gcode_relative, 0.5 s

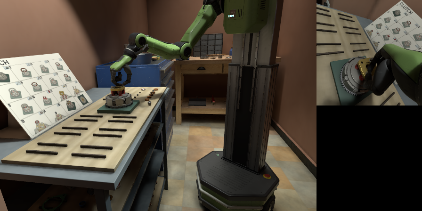R 691 -225 932, 0 0 -100, 98 -19 0, 1, tips 19 34 107, 19 54 109, 7 45 70, -10 41 62. Base. Camera 1144 554 1121, -62 -72 -31, -75 66 -5

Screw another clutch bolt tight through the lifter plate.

G91 G1 X0.0 Y0.0 Z0.0 A0.0 B0.0 C0.0 S5.0
M100 (thumb) -4.6 -11.0 3.2
M100 (index) -0.7 13.7 4.1
